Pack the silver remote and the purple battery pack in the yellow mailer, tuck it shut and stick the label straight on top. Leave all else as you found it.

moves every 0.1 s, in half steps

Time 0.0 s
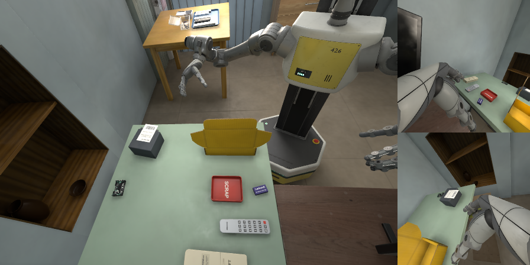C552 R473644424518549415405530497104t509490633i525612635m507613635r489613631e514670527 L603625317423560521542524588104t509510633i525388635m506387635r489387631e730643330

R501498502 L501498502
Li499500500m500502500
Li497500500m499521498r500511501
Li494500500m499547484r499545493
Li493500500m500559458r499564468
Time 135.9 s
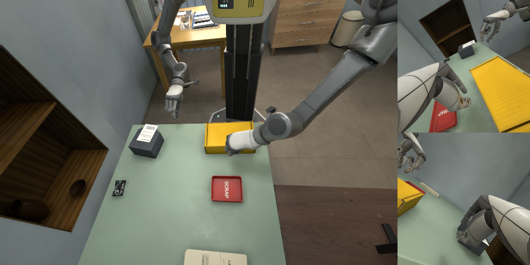C552 R445658396483579441481438423010t515531634i517569635m506547580r489544572e425624523 L513655341492598516600509498004t516465634i517437636m507453580r489456571e599550359

R384508506489504499500e471470528 L506488495495504496500t501495500i501506500
R401506506492504499500e478478517 L506486495495504496500t501496500i501506500
R422506504493504500500e485486509 L508486497495504496500t501496500i501506499
R441504502 L508486497496502498500t501496500i500504499
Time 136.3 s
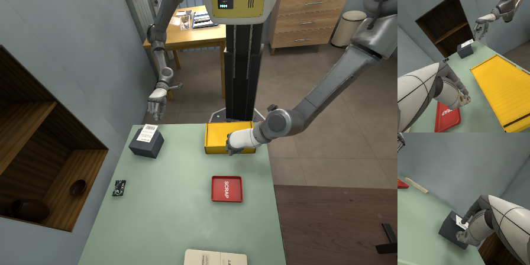C552 R425659396482575437479434428011t515531634i517570635m506547581r489544572e420618528 L514653339495599512600506495000t517460634i518444636m507453580r489456571e598546359

R456504501496502501500 L506486495496502498500t501496500
R476502501 L506490498496502498500t501495500
R494500502 Lt500499500
Lt501491497i502510497m500500499r500500499
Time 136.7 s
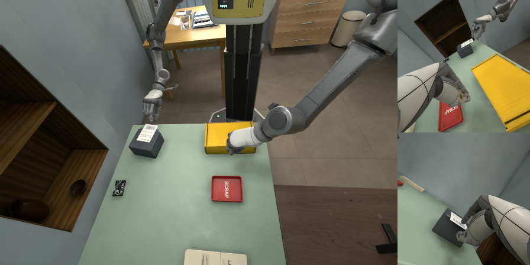C552 R420660396481574436479433429011t515531634i517570635m506547581r489544572e419617529 L515651339496599510600505494000t517457635i518443636m507453580r489456571e599544359

Lt500496498i501506498m500500496r500500497
hold
R501498502 Lt500496499m500500497r500500497
Lm500500497r500500497
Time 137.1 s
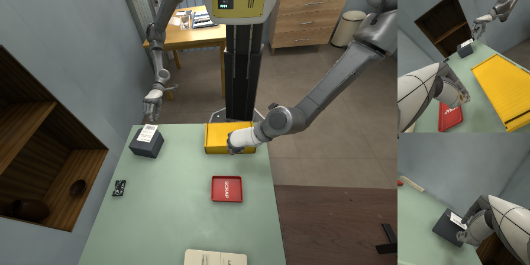C552 R420660396481574436479433429011t515531634i517570635m506547581r489544572e419617529 L515651339496599510600505494000t517458634i518445635m507453576r489456568e598544359

R501496502 Lr500499498
Lr500499498
hold
Li501504499
hold
R501502494 Lt501496498
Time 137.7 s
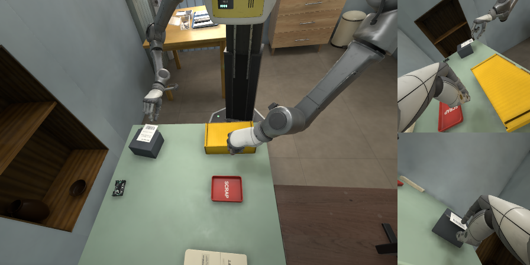C552 R420660396481574436479433429011t515531634i517570635m506547581r489544572e419617529 L515651339496599510600505494000t517457635i518444636m507453574r489455565e598544359

R497508480
R493510468
R492506466
R492498470 Lt501496499
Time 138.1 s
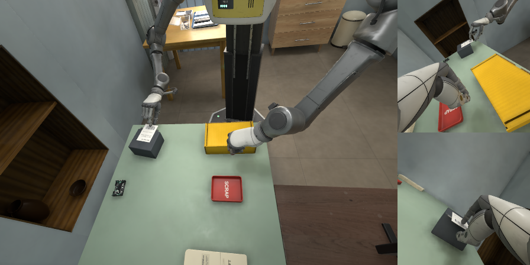C552 R419662390481574436479433429011t515531634i517570635m506547581r489544572e419620523 L515651339496599510600505494000t517458634i518445636m507453574r489455565e598544359

R493492478
R497492487 Lt501497499i501503499
hold
Li500503499
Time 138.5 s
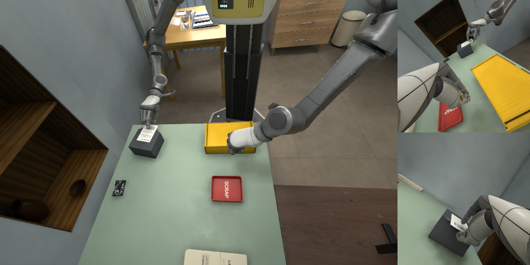C552 R418661386481574436479433429011t515531634i517570635m506547581r489544572e419620520 L515651339496599510600505494000t517458634i519445636m507453574r489455565e599544359

hold
Rt501504500i500498500
Rt501506500i500496500
hold
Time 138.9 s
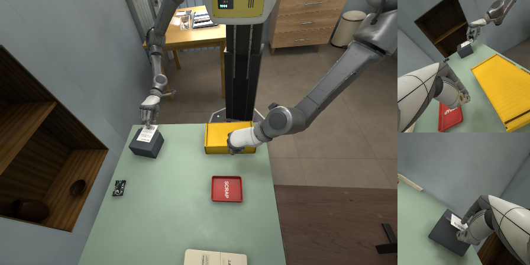C552 R418661386481574436479433429007t516534634i517569635m506547580r489544572e419620520 L515651339496599510600505494000t517458634i518445635m507453574r489455565e599544359

Rt501505500i500496500
Rt501504500i500496500
Rt501504500i500496500
Rt501504500i500496500
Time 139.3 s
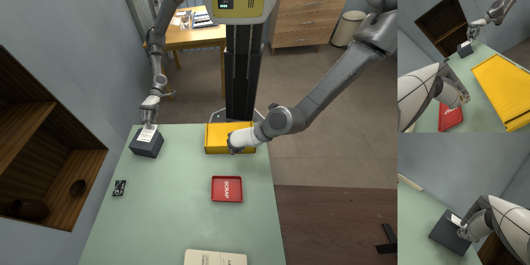C552 R418661387481574436479433429000t517539634i517564635m506547580r489544572e419620520 L515651339496599510600505494000t517458634i518445635m507453574r489455565e599544359

Rt501504500i501496500
Rt501504500i501495500
Rt501505500i500501500
Rt500503499i500496499m500500499r500500499
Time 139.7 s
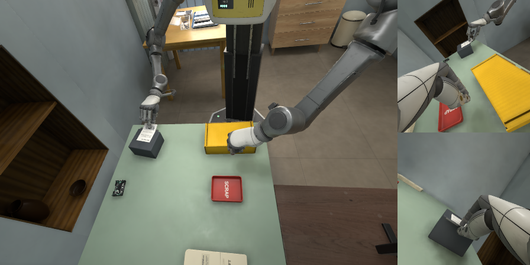C552 R418661387481574436479433429000t517542635i518562636m506547580r489544572e419620520 L515651339496599510600505494000t517458634i518445635m507453574r489455565e598544359

Rt501508497i501491497m500500497r500500497
Rt501511495i502485494
Rt500510496i502486495m500500496r500500497
R501492502t500509497i502486495m501500497r500500497e492494493
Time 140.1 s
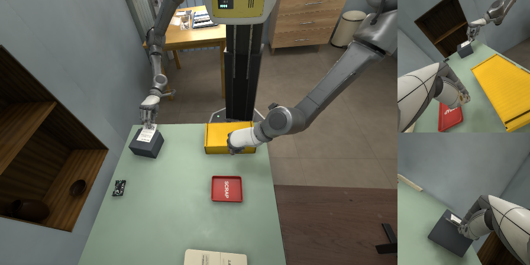C552 R417660386481574435479433429000t518546633i517560635m506547577r489544569e419620520 L515651339496599510600505494000t517458634i518445635m507453574r489455565e598544359

R502478499t500508497m501500497r500500497e487490493
R500462493t500508497m500500497r500500497e481488489
R499448488t500509497m500500497r500500497e473482485
R498442484t500509497i502489496m500500497r500501497e469476479
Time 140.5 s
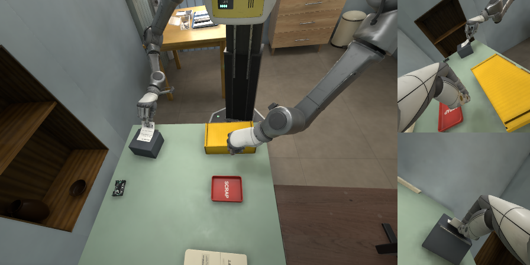C552 R417653385481574436479433429000t518546633i518558635m507547574r489544565e415617519 L515651339496599510600505494000t517458634i518445635m507453574r489455565e599544359

R495436481t500509497m500500497r500501497e463470475 L501498502
R496432485t500509497m500500497r500501497e462466476
R499426496t500508497m500500497e459460483
R502440503t500508497m500501497r500501498
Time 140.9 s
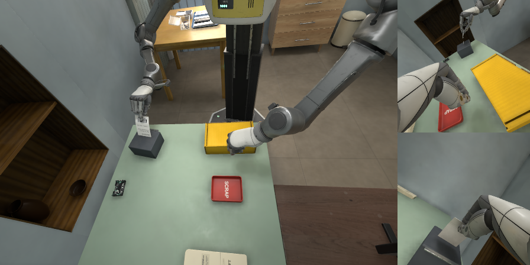C552 R416639381482574436479433429000t518547633i518558635m507548570r489545561e406609515 L514652338496599510600505494000t517458634i518445635m507453574r489455565e598544359

R504470505t500508497
Rt500508497r500501499
Rt499508497
Rt499508497
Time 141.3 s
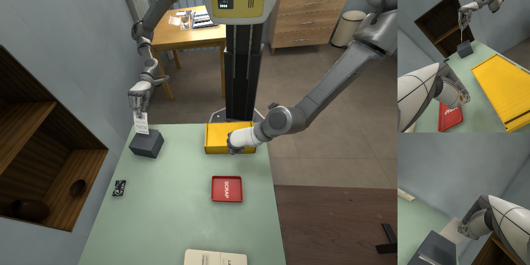C552 R416636382481574436479433429000t518547633i518558635m507549568r489546560e404607515 L515651339496599510600505494000t517458634i518445635m507453574r489455565e598544359

R516492498500500503500t499508497
R544484491500498503500t499508497
R573478487498494501500t499508497e506514465
R592476482498492501500t499508497e511520456
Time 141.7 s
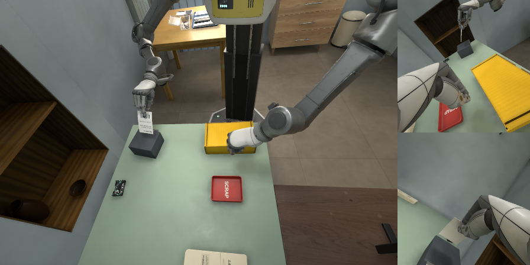C552 R425633380482574435481433429000t518547633i518558635m507549568r489546560e405609512 L514651339496599510600505494000t517458634i518445635m507453574r489455565e598544359

R604478481500492503500t499508497e520530447
R613482479500492503500t499508497e531538438
R619488477498492501500t499508497e540544434
R621494477498492501500t499508497e552548433
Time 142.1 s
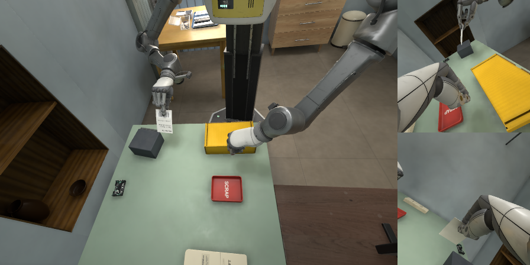C552 R449629375484573433486432428000t518546633i518558635m507549568r489546560e412617500 L515651339496599510600505494000t517458634i518445635m507453574r489455565e598544359

R623500479500492500500t499508497e560548434
R623504479500492500500t499508497e567546436
R621512480500494500500t499508497e572542439
R619520481500494500500t499508497e575538447
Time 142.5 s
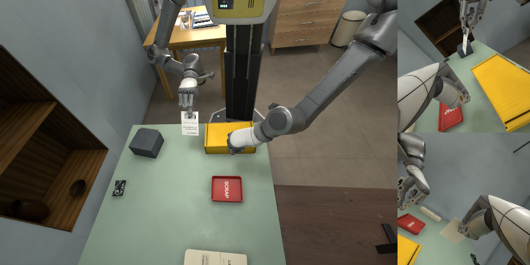C552 R476631369487573433490432428000t518546633i518558635m507549568r489546560e427628486 L515651339496599510600505494000t517458634i518445635m507453574r489455565e598544359

R615524485500492497500t499508497e574532455
R607528488500492497500t499508497i502488495e571528461
R592530492502492499500t499508497e561522468
R578528493502494499500t499508497e550514474
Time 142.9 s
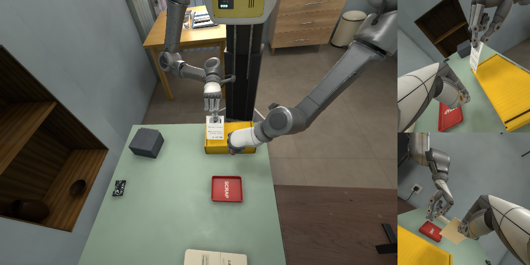C552 R499637366491573433493432427000t518546633i518558635m507549568r489546560e442634478 L515652338495599510600505494000t517458634i518445635m507453574r489455565e599544359

R561522494502494496500t499508497i502489496 Li501502499
R545518496502494496500t499509497
R527512499t499509497
R511504501t499508497 Li500503499
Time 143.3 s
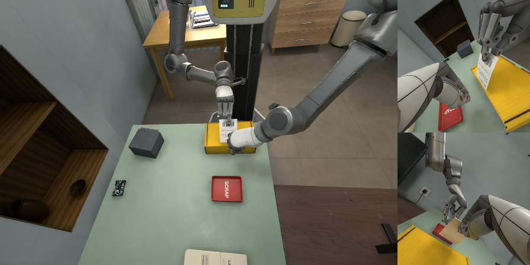C552 R510642364494574433495433426000t518546633i518558635m507549568r489546560e450636475 L515651338495599510600505494000t517458634i519444635m507453574r489455565e598544359

Rt499508497
Rt499508497
Rt499508497
R500498503t499508497
Rt498508497
R498498504t498508497
Rt498508497
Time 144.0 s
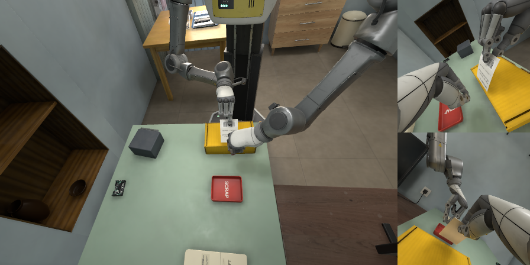C552 R510642365494574433495433426000t518546633i518558635m507549568r489546560e450636475 L515651338495599510600505494000t517458634i518444635m507453574r489455565e598544359

Rt498508497
Rt498508497
Rt498508497
R500500503500498500500t498508497
R502512509t498508497
R501524514499496498500t498508497 L498500507
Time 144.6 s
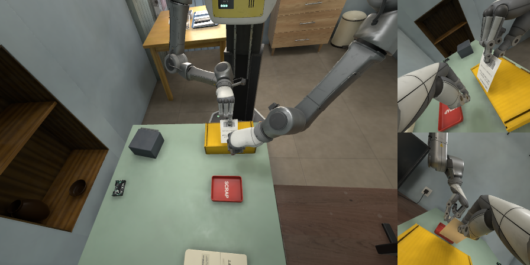C552 R510644366495574433495433426000t518546633i518558635m507549568r489546560e449636476 L515652338495599510600505494000t517458634i518444635m507453574r489455565e598544359

R502530519t498508497 L494504525
R501530522497498500500t498508497 L489508541
R501530524t498508497e493502518 L486510551
R500528526494500499500t498508497e492502516 L486510554
